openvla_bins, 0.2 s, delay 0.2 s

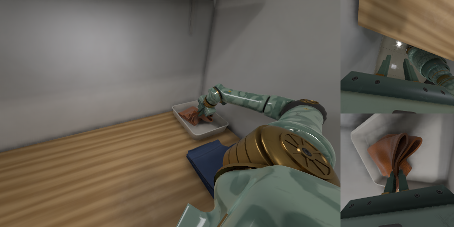R 180 -1 760, -20 45 87, 33 87 -37, 9. L -464 419 66, 0 81 59, 86 -30 41, 35. Base. Head -54 35. Camera 1319, 0 -81 -58

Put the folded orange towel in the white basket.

129 133 128 128 128 128 11 128 128 128 128 128 128 81 128 128 128 128 128
